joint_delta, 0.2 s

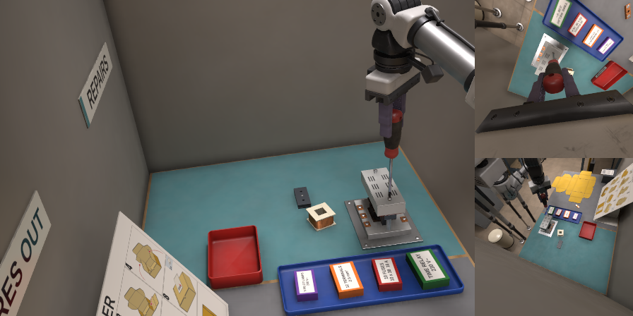R joints -62 108 57 122 -124 -106 -22, 567 -25 279, 0 -1 -100, 74 67 -1, 31. Torso joints 625. Base. Camera 846 821 785, 2 -85 -53, -99 6 -13

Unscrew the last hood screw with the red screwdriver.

R506496497503507496813491 B500500500
